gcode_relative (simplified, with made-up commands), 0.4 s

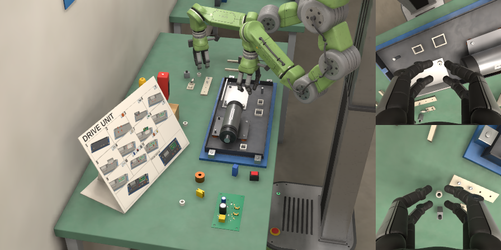R 558 -232 58, -7 -3 -100, -40 91 0, 23, tips 19 -20 146, 18 20 146, -18 20 146, -18 -20 147. L 321 23 120, 0 0 -100, 38 93 0, 21, tips 18 19 146, 18 -19 146, -18 -18 146, -18 18 146. Base. Camera 201 1750 1246, 17 -78 -61, -98 -20 -2

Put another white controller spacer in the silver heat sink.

T1 G91 G1 X-3.0 Y-1.1 Z-32.6 A0.0 B0.0 C5.0 S23.5
T2 G91 G1 X0.0 Y0.0 Z0.0 A0.0 B0.0 C0.0 S20.6
